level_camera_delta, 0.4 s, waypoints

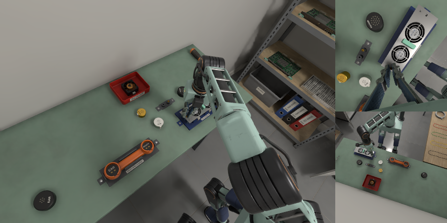R 190 667 411, -1 100 1, 100 1 -6, 9. Base. Camera 722, 13 84 52, 99 -15 0

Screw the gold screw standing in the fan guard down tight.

R497501499500416499514 B500500500
